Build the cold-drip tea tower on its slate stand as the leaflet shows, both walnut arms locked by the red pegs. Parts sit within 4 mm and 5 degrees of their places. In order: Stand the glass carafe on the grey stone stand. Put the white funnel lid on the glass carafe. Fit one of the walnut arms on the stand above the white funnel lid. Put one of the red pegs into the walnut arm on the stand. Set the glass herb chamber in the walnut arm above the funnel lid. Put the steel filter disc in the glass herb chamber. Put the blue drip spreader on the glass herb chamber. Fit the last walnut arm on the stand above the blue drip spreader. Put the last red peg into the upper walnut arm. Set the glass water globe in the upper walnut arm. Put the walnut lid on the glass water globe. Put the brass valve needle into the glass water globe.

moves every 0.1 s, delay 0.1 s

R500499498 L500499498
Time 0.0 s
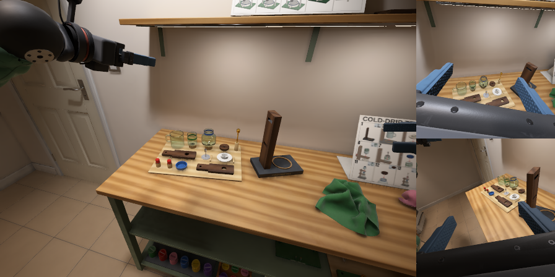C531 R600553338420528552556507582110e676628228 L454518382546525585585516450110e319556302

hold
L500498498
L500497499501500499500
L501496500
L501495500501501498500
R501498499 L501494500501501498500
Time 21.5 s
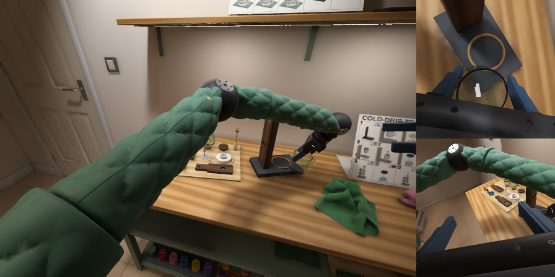C531 R599554337420528552556507582110e673627227 L601629421463588529560500580076e504543369

L488494506500500496500
L488497507499500495500
L489498507499500495500
L489499508500500494500
L490499507500500495500
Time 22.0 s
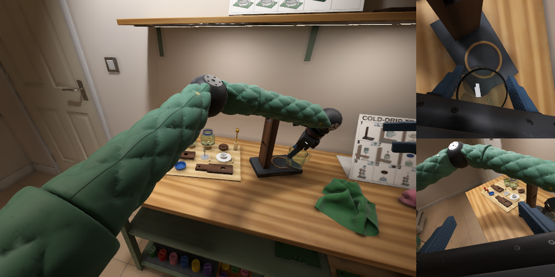C531 R599553337420528552556507582110e674627227 L597627425469591528560496580076e496542373

L490498507500500495500
L491498506500500495500
L493498504
L496498501
hold
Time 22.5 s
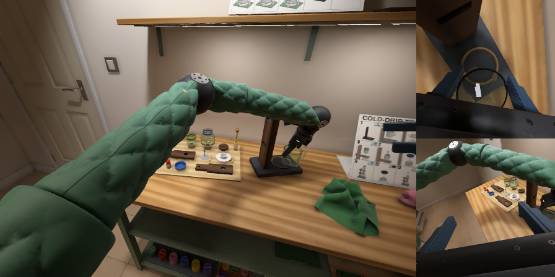C531 R599553337420528552556507582110e674627227 L593628428476593528560491580076e488541376

hold
hold
hold
L498498500
L497498500
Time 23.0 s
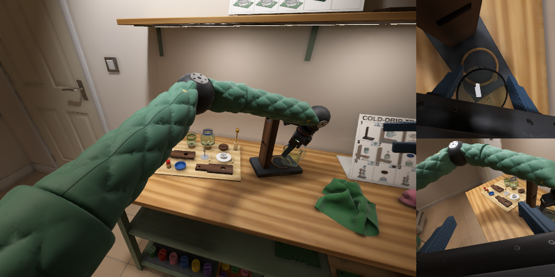C531 R599553337420528552556507582110e674627227 L592628428476593528560491580076e488541376

hold
hold
hold
L499500499
L499502500
L499503500
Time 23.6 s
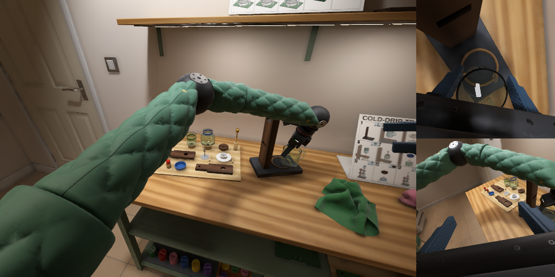C531 R599553337420528552556507582110e674627227 L592628428476593528560491580076e488541376

L499502499
hold
L498500499500500500524
hold
hold
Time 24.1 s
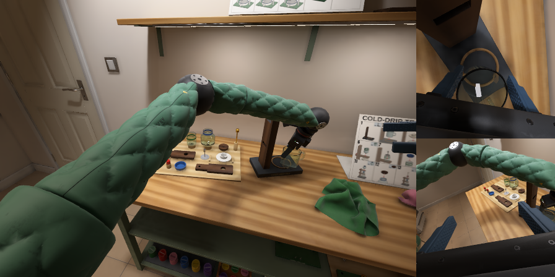C531 R599553337420528552556507582110e674627227 L592629428476593529560491580076e488542376

hold
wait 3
L499498499
hold
L500498499
hold
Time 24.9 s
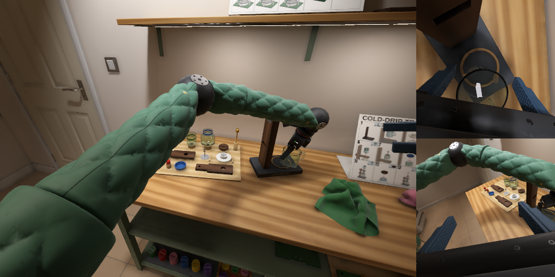C531 R599553337420528552556507582110e674627227 L592630428476593528560491580100e488542376

hold
hold
L499500498500501501500
L501502497500501503500
L502504496500501504500
L503504496500500504500
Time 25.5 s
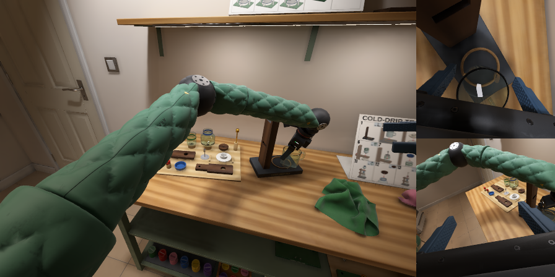C531 R599553337420528552556507582110e674627227 L593630428474592528561492579100e490543376

L502503496500500504500
L502503496501501504500
L501503496501501504500
L502504496500501504500
L501503497500500504500
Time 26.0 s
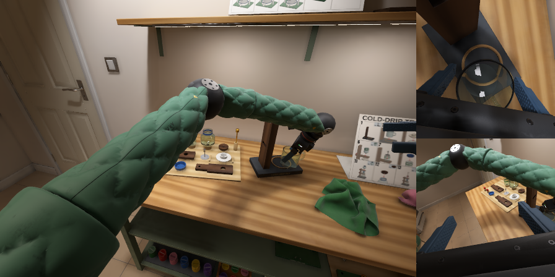C531 R599553337420528552556507582110e674627227 L594633426467590529562497578100e497545373

L501503497500500504500
hold
hold
hold
L499498500500500500460
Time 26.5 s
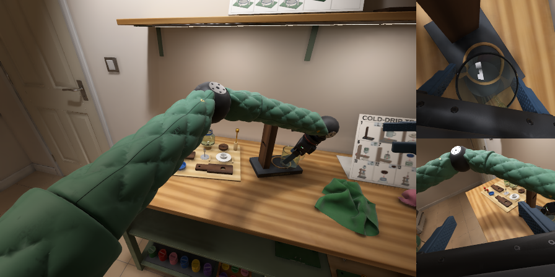C531 R599553337420528552556507582110e674627227 L595635425463588529562500578100e499546372

L499498500500500500460
L499499499500500500460
L499499499500500500460
L499499499500500500490
L499499499500500499490
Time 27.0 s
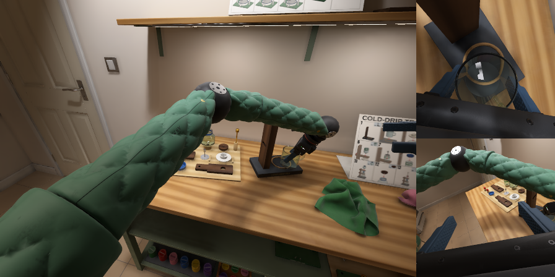C531 R599553337420528552556507582110e674627227 L595635426463588529562500578080e500546372

L499499499500500499490
hold
hold
hold
hold
L491495504
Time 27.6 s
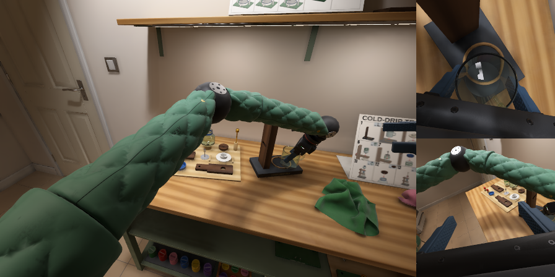C531 R599553337420528552556507582110e674627227 L595635426463588529562500578080e500546372

L484492508500499500500
L480491512501498500500
L483493509
L488498506500499500500
L494504502
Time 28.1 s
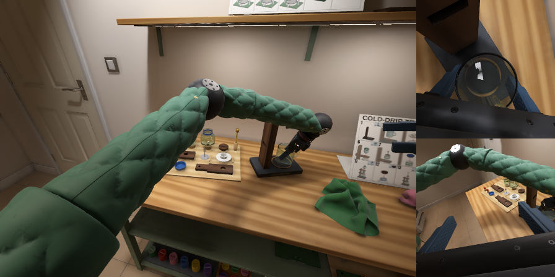C531 R599553337420528552556507582110e674627227 L589632430463588529561500579080e493544374

L499508499
L499506499
L499503499
hold
hold
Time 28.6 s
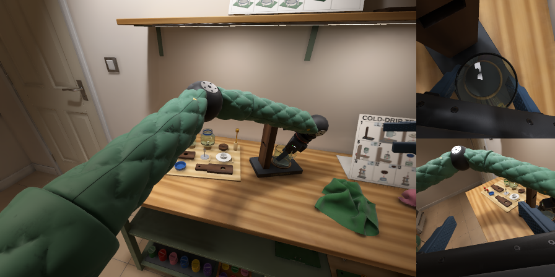C531 R599553337420528552556507582110e674627227 L588636430463588528560500580080e494546374

hold
L498498499500500500516
hold
hold
hold
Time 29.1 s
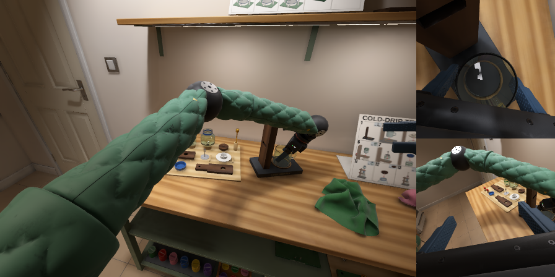C531 R599553337420528552556507582110e674627227 L588636430463588528560500580096e494546374

L499499499
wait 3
L503488496
L507477492e514494493
L511469490
L510469489
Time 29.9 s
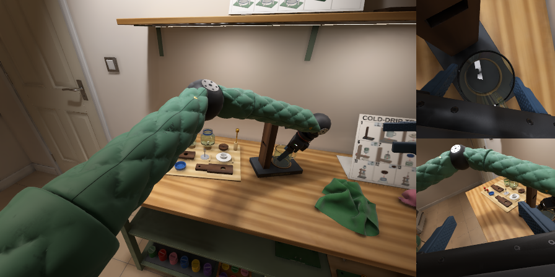C531 R599553337420528552556507582110e674627227 L590632429463588528560500580096e495544374

L506472487500501499500
L501476484500502499500
L492477476500508499500
L485477466499514499500
L476476461498517499500
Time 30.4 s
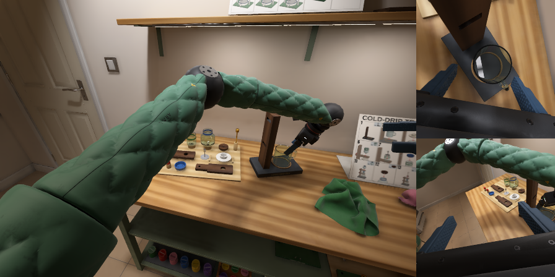C531 R599553337420528552556507582110e673627227 L591618419466589531566499575096e488531374

L469480460498518499472
L461486464498519499500
L455493471498518499500
L450500481497517499500e447494508
L448507491497516499500e448499507
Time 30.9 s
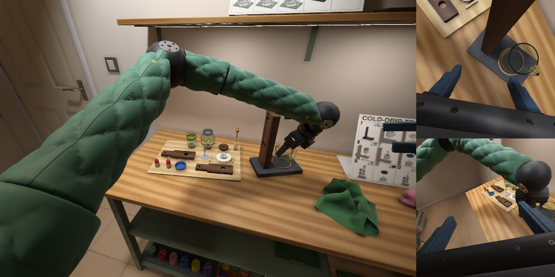C531 R599553337420528552556507582110e674627227 L576611403478590538585499552071e468521378

L447511502497516499500
L450513511498514499500
L452516520498512500500
L455517525498511500500e458515503
L458517530499511500500
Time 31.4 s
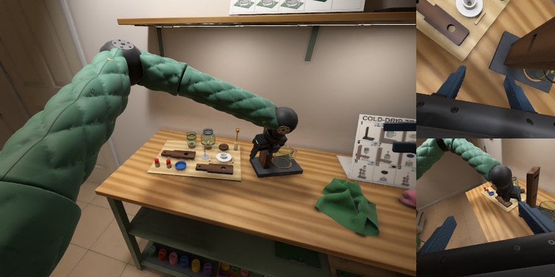C531 R599553337420528552556507582110e674627227 L552617405489592538596500529068e439522380

L460516533499510500500
L463516536499509500500
L465514539499507500500e474517500
L467513541500505500500e481516500
L470511542500503500500e485514500
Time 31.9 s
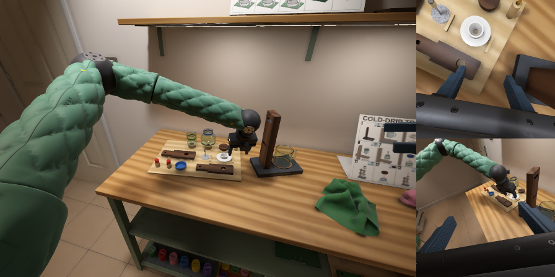C531 R600553337420528552556507582110e675628226 L532626423495593537599500512068e419529379

L476509536e491514501
L483505527e497512502
L490502514e501508502
Le504505502
L499498499
